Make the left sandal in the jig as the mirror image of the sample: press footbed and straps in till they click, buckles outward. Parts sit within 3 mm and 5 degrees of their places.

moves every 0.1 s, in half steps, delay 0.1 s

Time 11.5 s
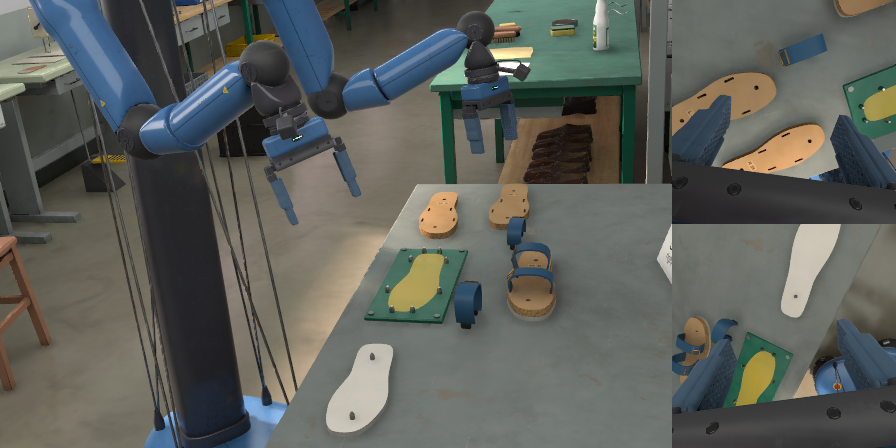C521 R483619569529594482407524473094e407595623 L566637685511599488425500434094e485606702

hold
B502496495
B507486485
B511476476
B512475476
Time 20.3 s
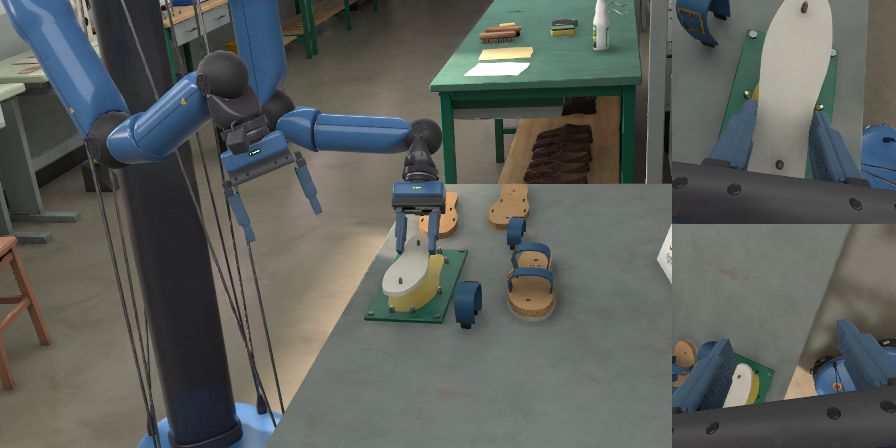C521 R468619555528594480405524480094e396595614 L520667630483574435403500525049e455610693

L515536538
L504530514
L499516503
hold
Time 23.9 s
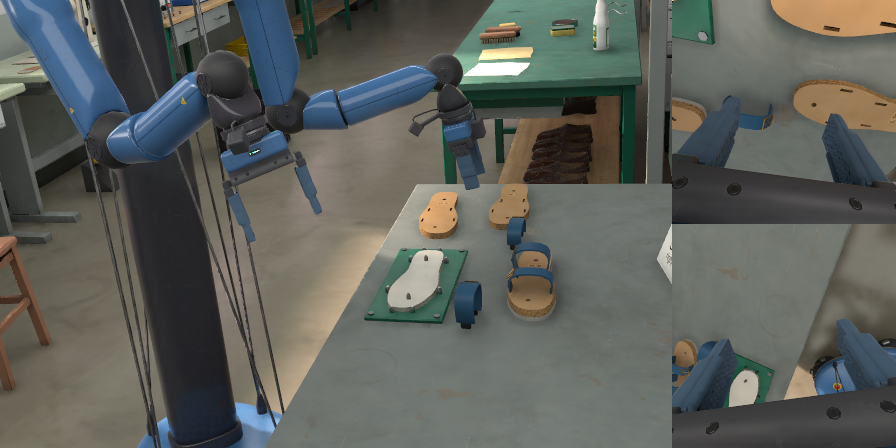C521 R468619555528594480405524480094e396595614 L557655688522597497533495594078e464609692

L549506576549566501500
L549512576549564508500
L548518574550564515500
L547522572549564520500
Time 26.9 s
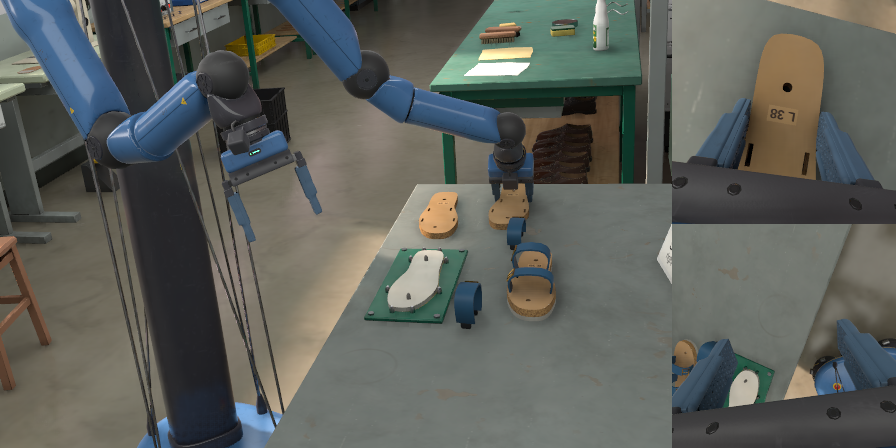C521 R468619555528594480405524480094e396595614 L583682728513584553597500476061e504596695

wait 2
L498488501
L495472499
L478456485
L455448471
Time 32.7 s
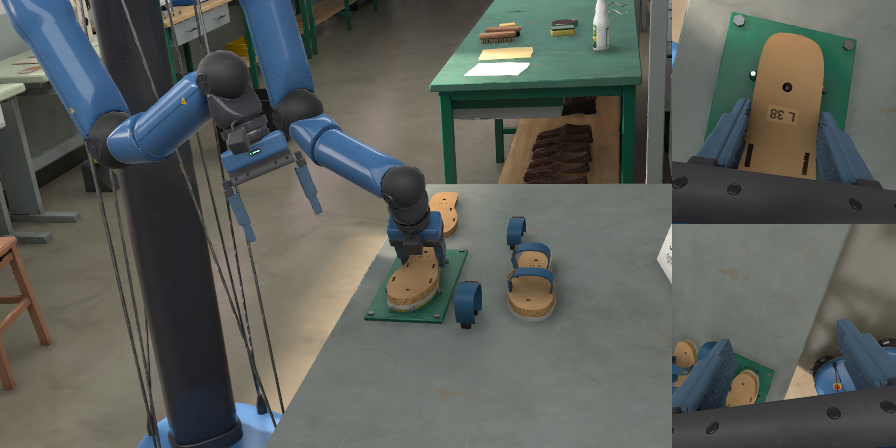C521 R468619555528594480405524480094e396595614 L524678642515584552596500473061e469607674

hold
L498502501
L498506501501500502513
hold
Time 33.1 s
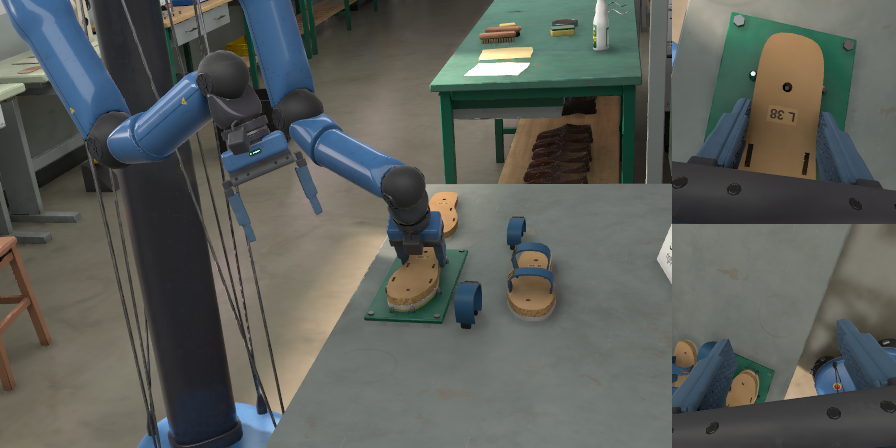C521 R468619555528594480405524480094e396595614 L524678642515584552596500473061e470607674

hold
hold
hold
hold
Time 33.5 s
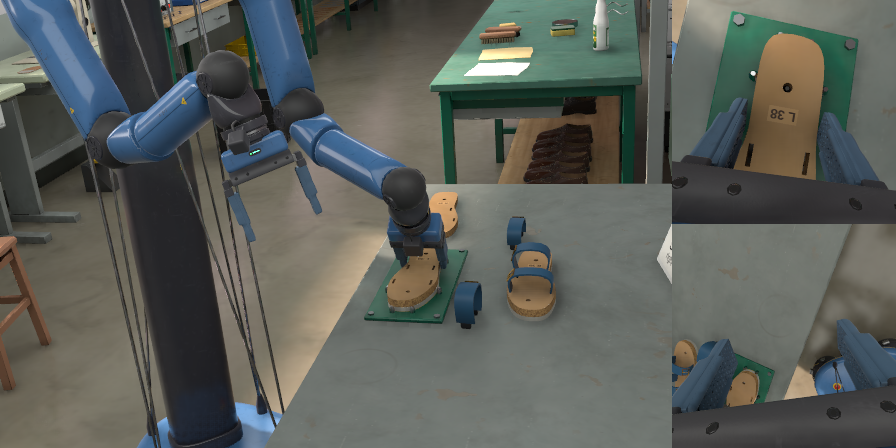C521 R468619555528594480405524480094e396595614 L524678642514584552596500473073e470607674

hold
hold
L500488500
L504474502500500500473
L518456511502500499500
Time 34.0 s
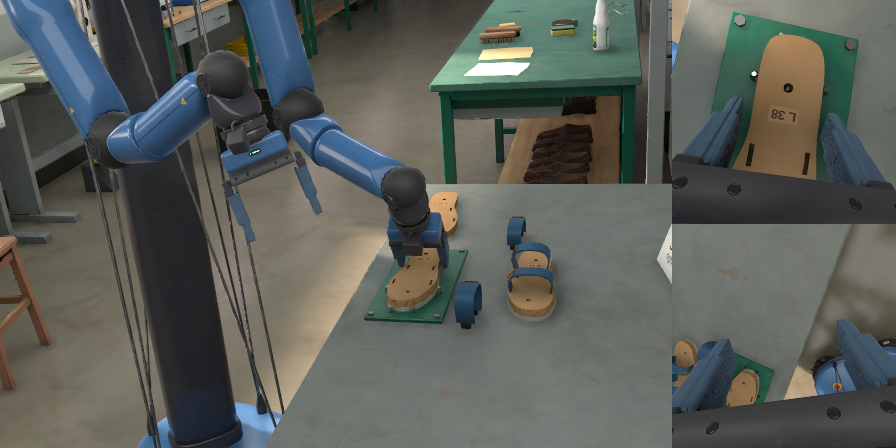C521 R468619555528594480405524480094e396595614 L524677642514584552596501473074e470607674

L535444521503500498500
L556446532505502497500
L575454542508502498500
L585464546508502498500
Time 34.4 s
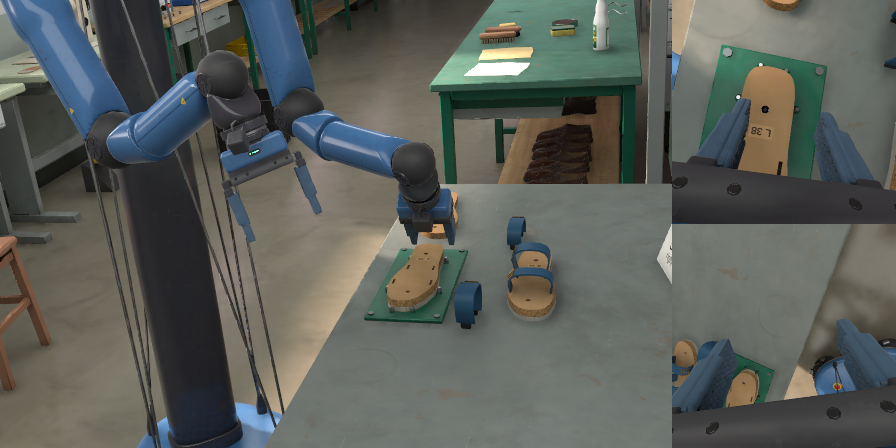C521 R468619555528594480405524480094e396595614 L531667647515583553596500473054e471607676

L586470547508504498500
L586476547510504497500
L586480547510502497500
L588486548508504498500
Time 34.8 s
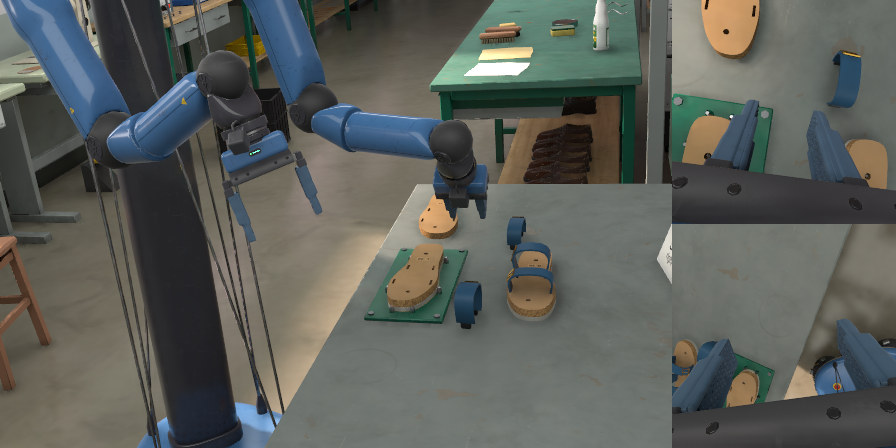C521 R468619555528594480405524480094e396595614 L550660657517580558596500471047e479605674

L588494548507504496500
L578510542507502496500
L564522534507502496500
L537526520503502498500
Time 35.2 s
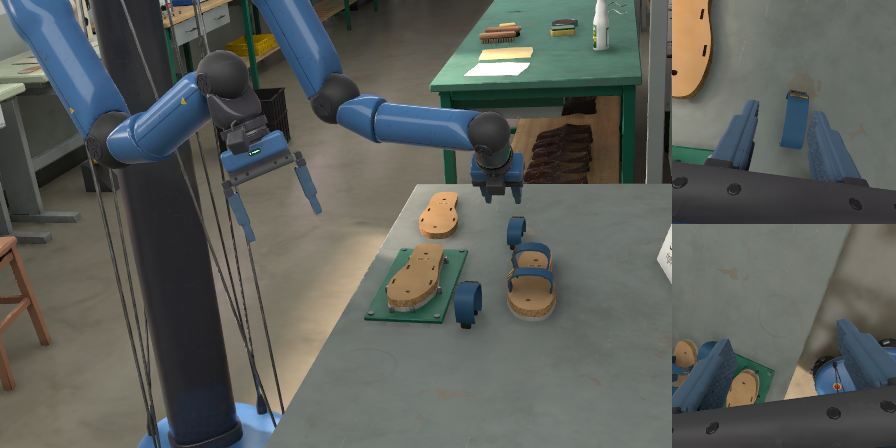C521 R468619555528594480405524480094e396595614 L569659668520576562595501469047e490600672

L513524506
L502514499
hold
hold
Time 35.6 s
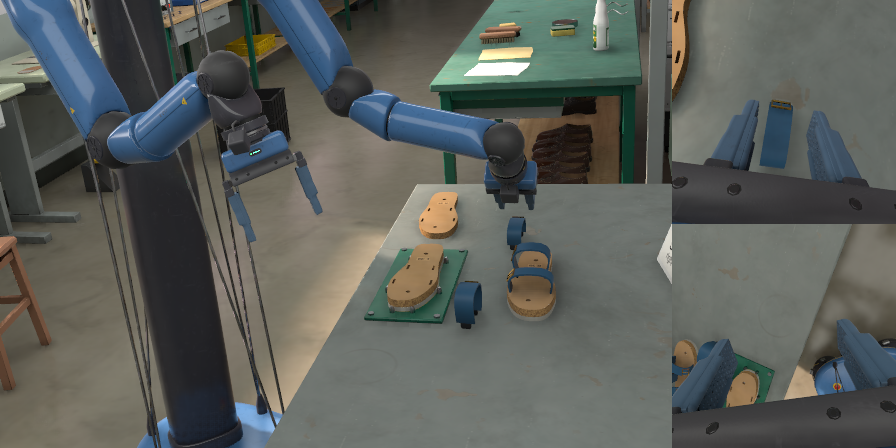C521 R468619555528594480405524480094e396595614 L574664670521575563595500469047e495598671

hold
L498512501
L498524501
L498536501
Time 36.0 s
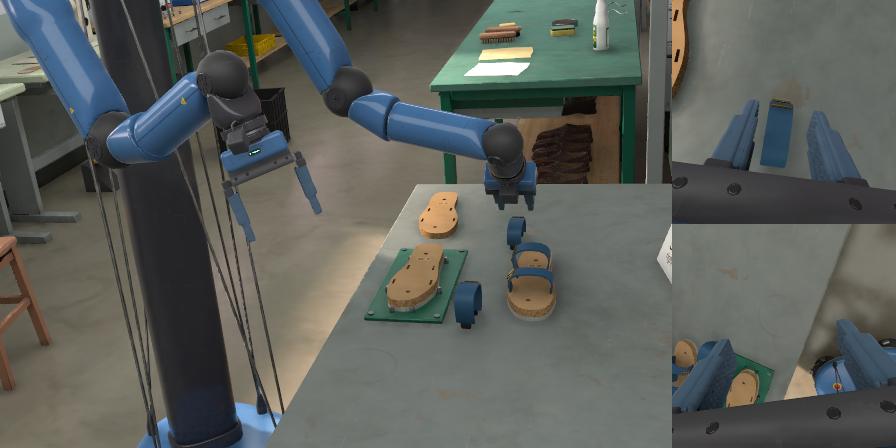C521 R468619555528594480405524480094e396595614 L574666670521575563595500469047e495598671

L498540501
L500534500
L500524500
L500512500
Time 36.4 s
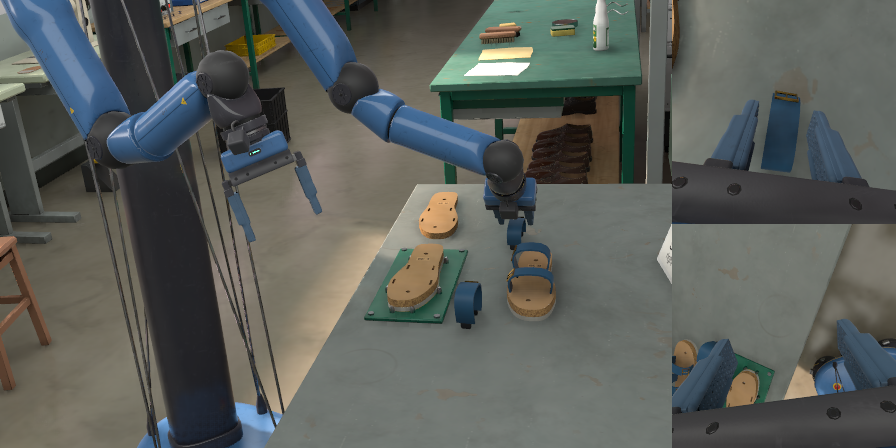C521 R468619555528594480405524480094e396595614 L573673670521574563595500469047e498596669

hold
hold
L498498501500500500464
hold
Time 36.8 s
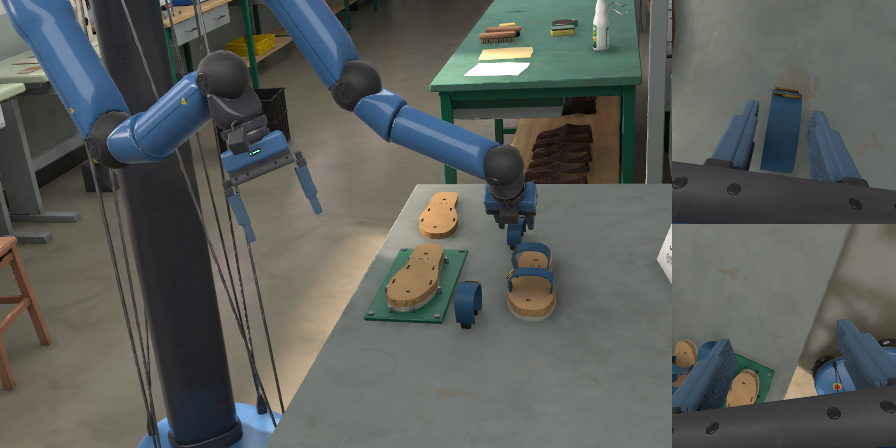C521 R468619555528594480405524480094e396595614 L574674670521575563595500469047e499595669

hold
hold
hold
hold
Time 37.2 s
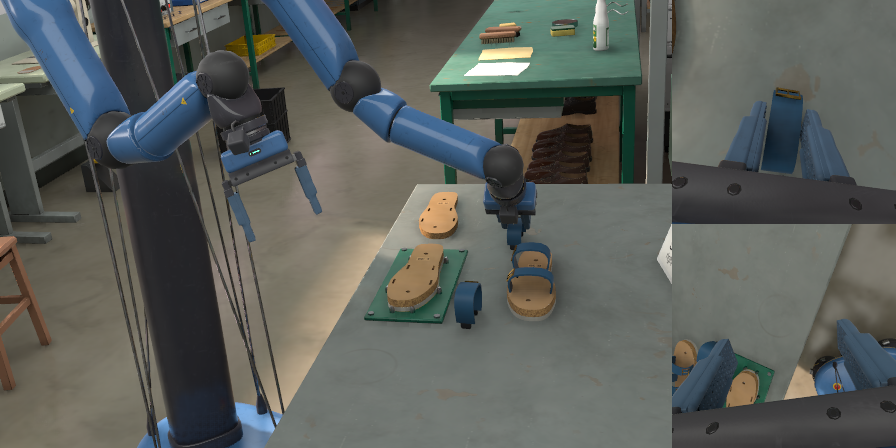C521 R468619555528594480405524480094e396595614 L573674670521575563595500469027e499595669

hold
hold
L499486498
L498470497500504500500
L485454486500514500500
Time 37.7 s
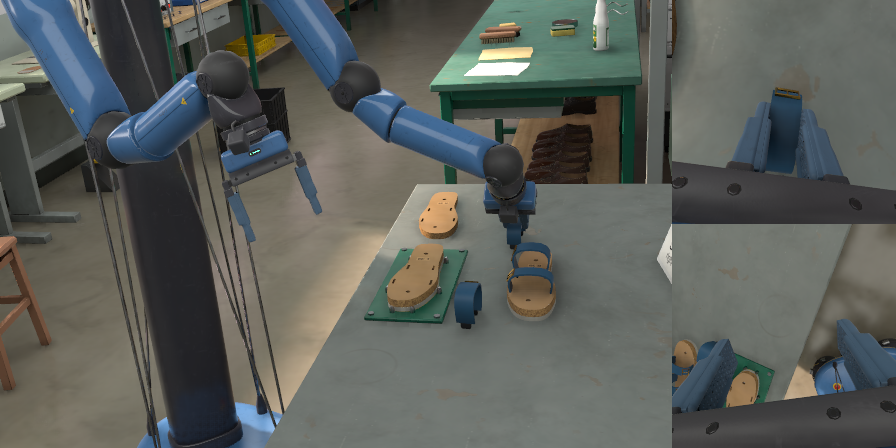C521 R468619555528594480405524480094e396595614 L573673670521575563595500468027e498596669

L467444471502526499500
L448450454502542499500
L432462440500556500500
L424472433502562499500
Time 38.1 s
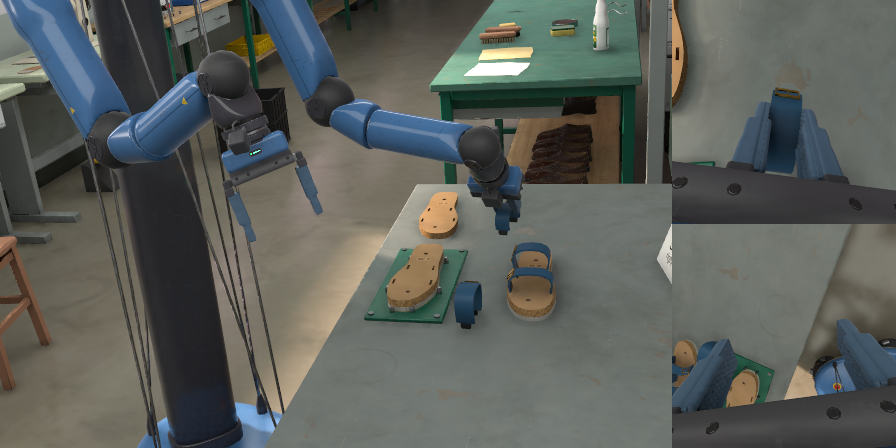C521 R468619555528594480405524480094e396595614 L565662662536575555584500445027e477606677

L422480430502562499500
L424486429501562502500
L422490425501564502500
L421494424500566500500
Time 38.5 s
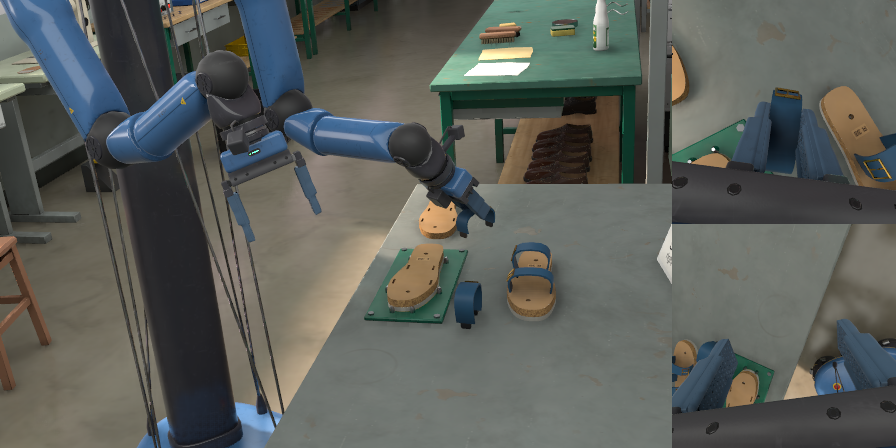C521 R468619555528594480405524480094e396595614 L550657648556574537554500416027e463609685

L418496423500566500500
L416500424498566501500
L416508424498564501500
L425522430500558500500
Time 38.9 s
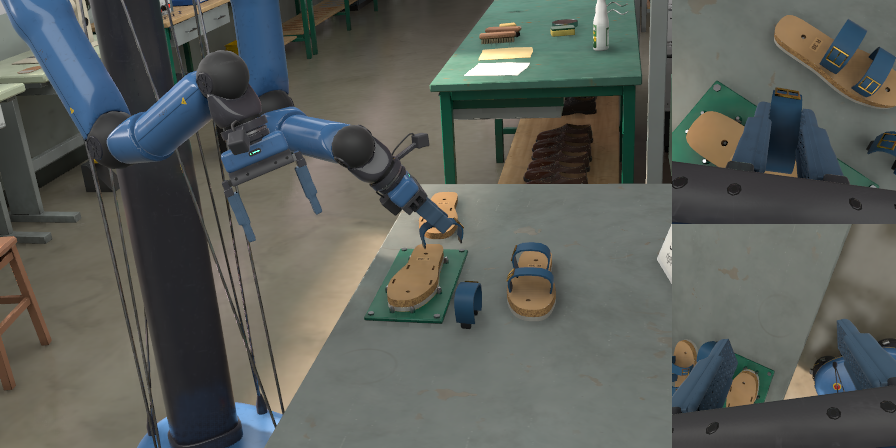C521 R468619555528594480405524480094e396595614 L532656632567574506508501400027e453610698

L435534441500550500500
L460536463498532501500
L482534485
L495520496
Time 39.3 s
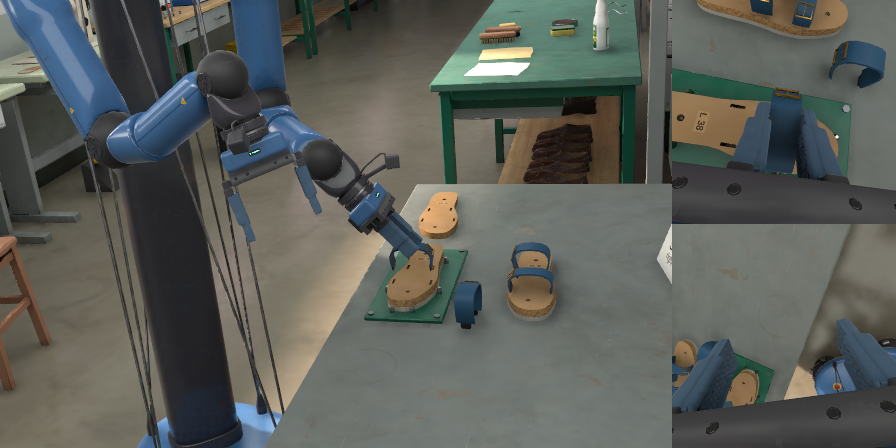C521 R468619555528594480405524480094e396595614 L518663619564574482472501404027e452609704

L499506498
hold
L500500500
hold
L502504499502502499500
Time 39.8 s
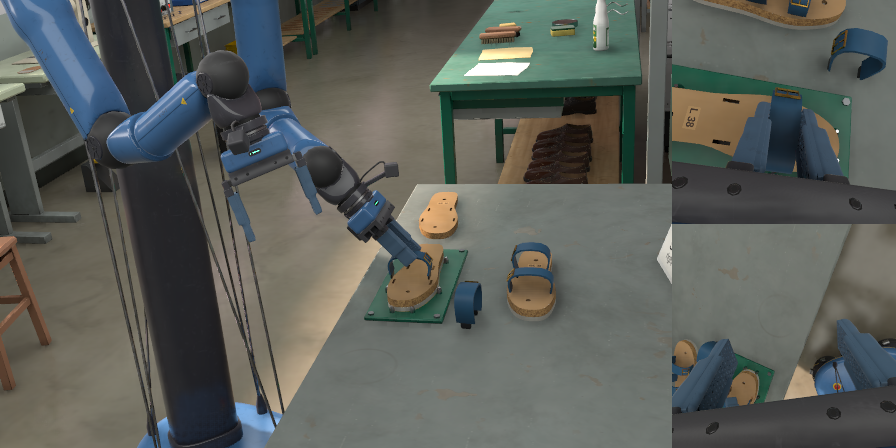C521 R468619555528594480405524480094e396595614 L518665619564574482472500404027e452609704

L501508497
L501510497503500501500
L500510500
L501510502
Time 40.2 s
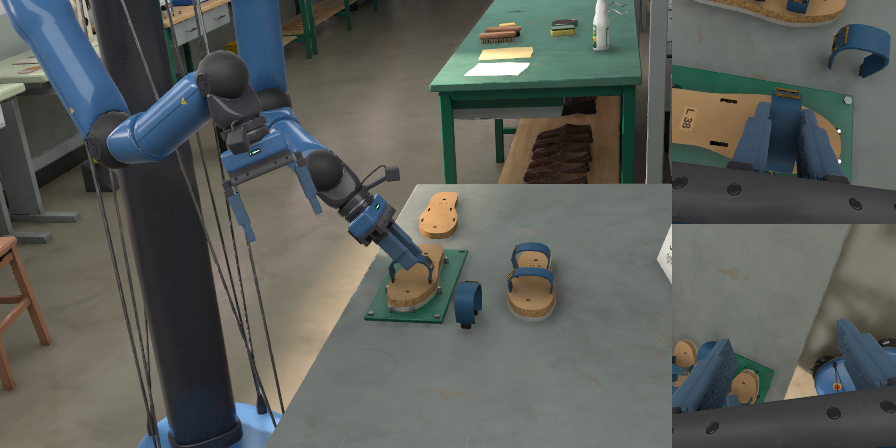C521 R468619555528594480405524480094e396595614 L518667618564575482471502404027e452609702

L499510503
L498510501
L500512500
L500512500
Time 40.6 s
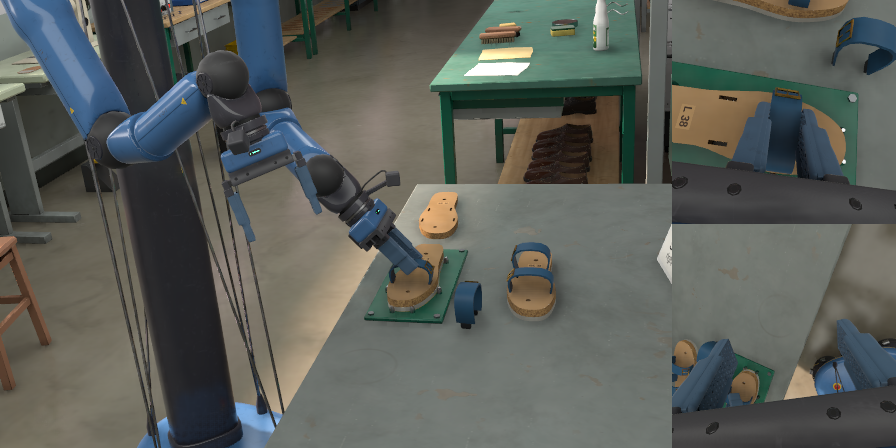C521 R468619555528594480405524480094e396595614 L518669619564575482471502404027e452609702

L498512501
L498518501
L500522500
L500524500
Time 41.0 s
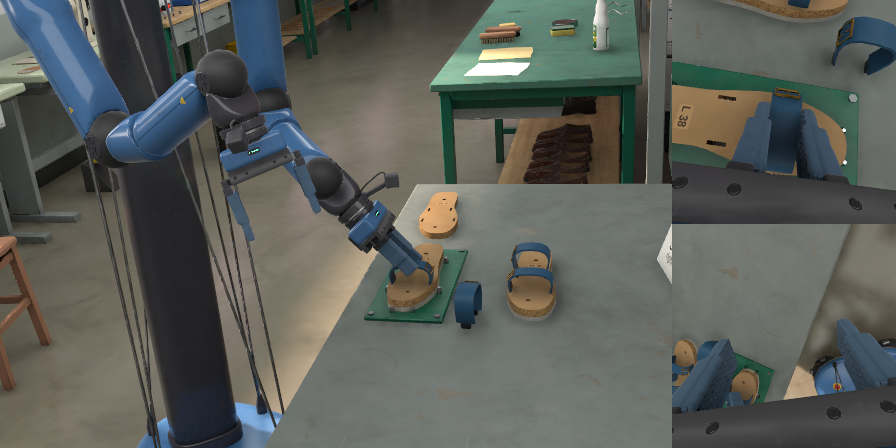C521 R468618556528594480405524480094e396595615 L518669619565574482472502404027e452609702

L500526500
hold
hold
L500522500
L500520500
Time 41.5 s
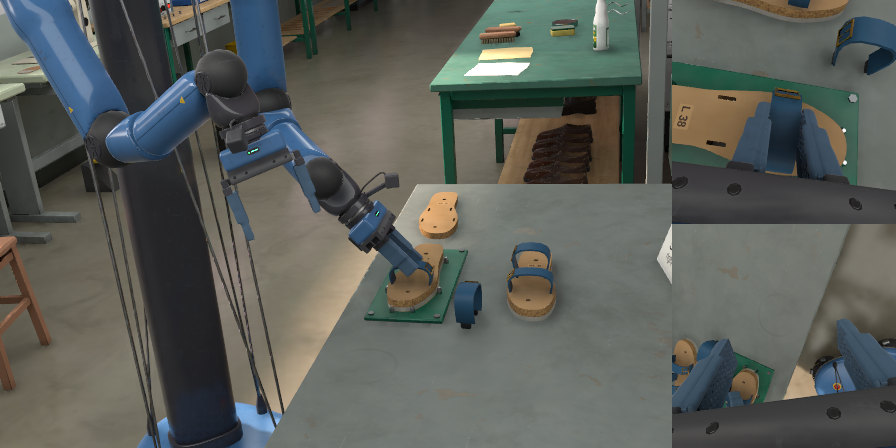C521 R468618556528594480405524480094e396595615 L518669619565574482472502404027e453609702

L500514500
L500510500
L500504500
L500500500
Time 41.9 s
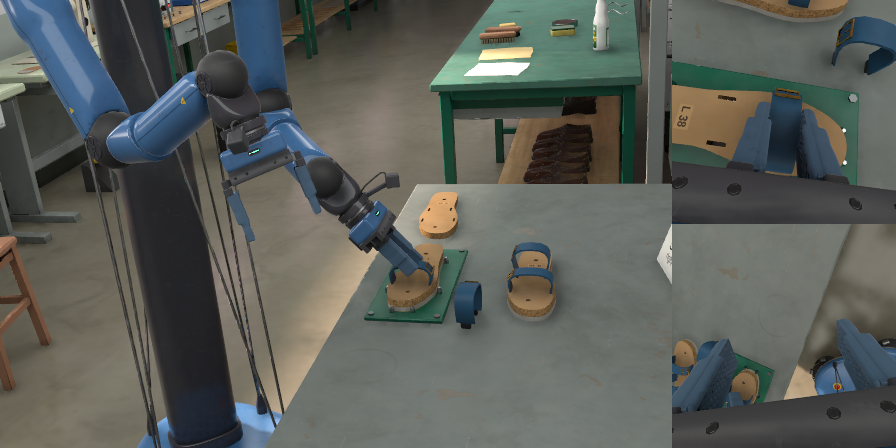C521 R468619555528594480405524480094e396595614 L518669619565574482472502404027e452609702

L500496500
L498494501
hold
L498496501
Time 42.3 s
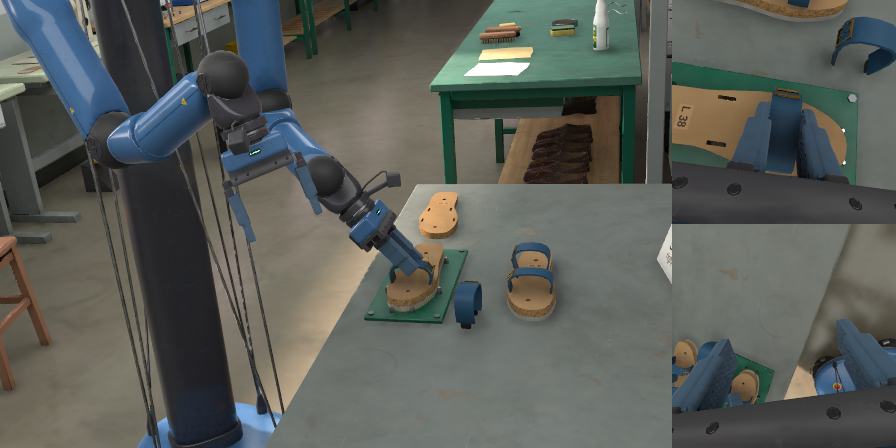C521 R468619555528594480405524480094e396595614 L518669619564575482471502404027e452609702

hold
hold
L498502501
L498506501500500500515
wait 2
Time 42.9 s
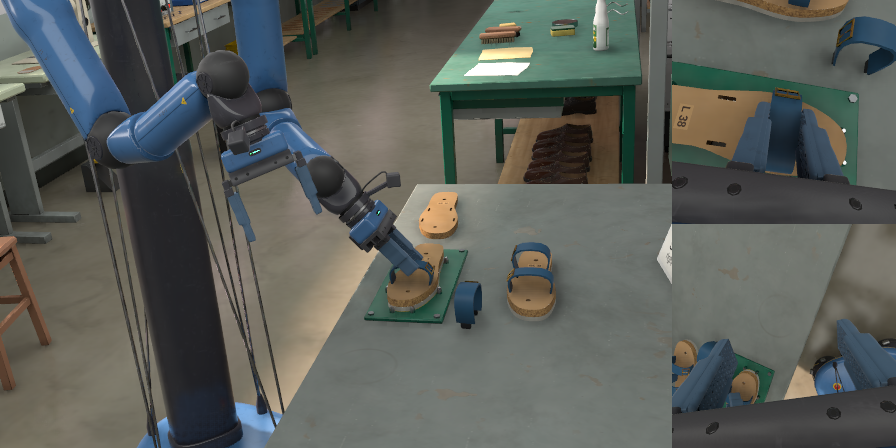C521 R468619555528594480405524480094e396595614 L518669619564574482472501404027e452609702

hold
hold
L500500500
hold
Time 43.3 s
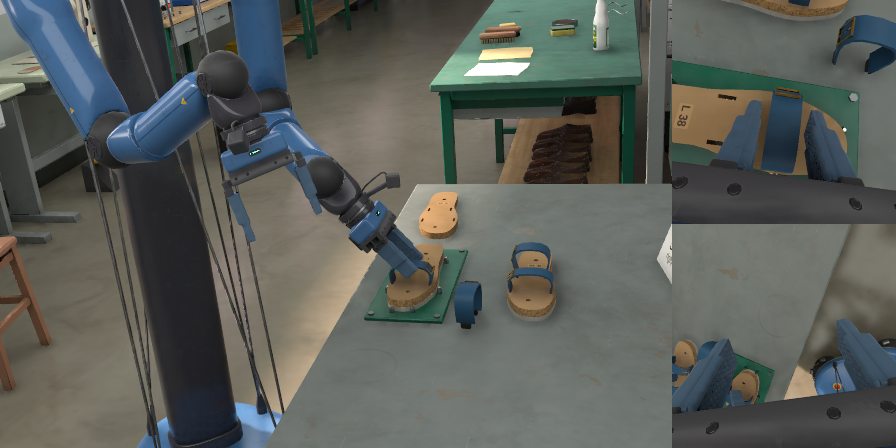C521 R468619555528594480405524480094e396595614 L518670619564575482472502404042e452609702

hold
L500486500
L502472496500500500540
L513452483500502500540
L525438467501504502540
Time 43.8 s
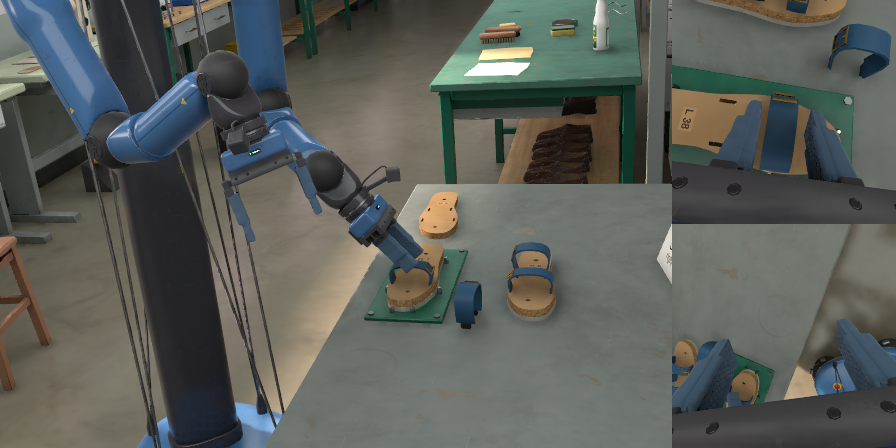C521 R468619555528594480405524480094e396595614 L519664617564575482471502404042e452609702

L541446444500504504540
L554464427500506504534
L562480420501506506500
L562496420501506506500
